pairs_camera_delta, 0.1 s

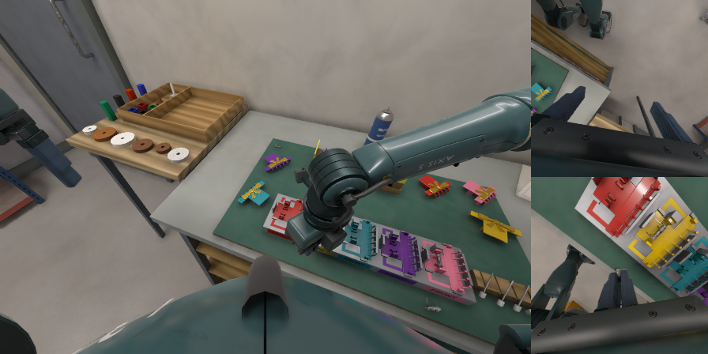R 93 145 413, -1 69 72, 85 -37 36, 7. L -343 0 286, 0 70 72, -100 0 0, 110. Base. Head 0 46. Camera 1310, 0 -70 -72

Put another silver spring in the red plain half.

R: position x=-6 y=-20 z=+3 rotation rx=-0.1 ry=-12.1 rz=-13.3 grip=-7 | L: position x=+0 y=+0 z=+0 | base forward=+0 left=+0 turn_left=+0.0 | head pan=+0.1 tilt=+0.0
